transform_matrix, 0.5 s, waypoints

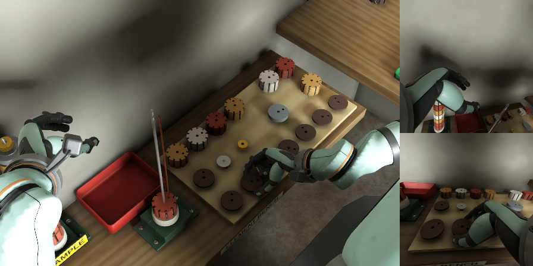R 381 -114 24, 27 58 -76, 91 -42 0, 27, tips 13 12 105, 13 67 106, 5 37 62. L 469 181 380, 8 -81 -57, -100 -9 -1, 40, tips 13 -13 104, 18 -65 105, 4 -66 105. Base. Camera 32 378 949, 44 -43 -79, -71 -70 -2
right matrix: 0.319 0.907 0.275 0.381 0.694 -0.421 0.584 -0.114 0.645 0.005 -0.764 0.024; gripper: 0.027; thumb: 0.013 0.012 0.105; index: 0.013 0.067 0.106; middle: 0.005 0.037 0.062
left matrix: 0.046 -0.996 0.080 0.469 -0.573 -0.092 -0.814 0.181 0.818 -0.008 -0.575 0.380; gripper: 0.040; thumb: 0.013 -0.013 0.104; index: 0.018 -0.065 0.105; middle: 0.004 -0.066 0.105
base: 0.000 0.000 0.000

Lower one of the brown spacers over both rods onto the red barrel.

right matrix: 0.304 0.916 0.261 0.383 0.702 -0.401 0.589 -0.112 0.644 0.004 -0.765 0.063; gripper: 0.009; thumb: 0.014 0.031 0.101; index: 0.014 0.048 0.102; middle: 0.005 0.037 0.056
left thumb: 0.012 -0.013 0.104
